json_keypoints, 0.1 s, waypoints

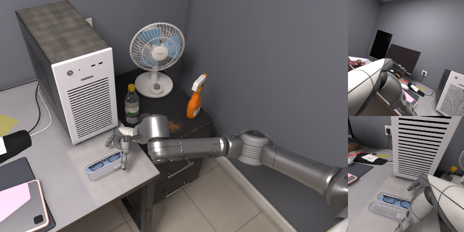R 726 156 52, -5 46 -89, 99 -6 -8, 72, tips 9 -9 133, 16 111 135, 7 47 80, -11 44 71. L 409 431 289, 82 -38 -43, -54 -77 -34, 104, tips 9 10 133, 25 -112 135, 7 -113 135, -11 -113 131. Camera 158 397 913, 52 -45 -73, -58 -81 9
{"right": {"points": [731.5, 101.7, 158.2, 680.0, 159.0, 55.3, 771.7, 153.7, 47.8], "thumb": [8.9, -9.3, 133.2], "index": [16.3, 110.9, 134.7], "middle": [6.9, 47.1, 79.7], "ring": [-10.7, 43.8, 70.8]}, "left": {"points": [311.2, 476.3, 340.4, 376.3, 383.1, 267.6, 442.7, 478.7, 309.6], "thumb": [8.8, 9.9, 133.1], "index": [24.9, -112.5, 134.8], "middle": [6.5, -112.5, 135.3], "ring": [-11.3, -113.2, 131.3]}}

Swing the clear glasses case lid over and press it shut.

{"right": {"points": [724.4, 100.9, 129.0, 684.1, 157.1, 22.9, 764.7, 153.4, 21.1], "thumb": [9.9, -3.3, 134.2], "index": [16.4, 105.6, 135.5], "middle": [6.9, 47.0, 79.7], "ring": [-10.8, 43.8, 70.9]}, "left": {"points": [311.2, 476.3, 340.3, 376.3, 383.2, 267.4, 442.6, 478.7, 309.7]}}
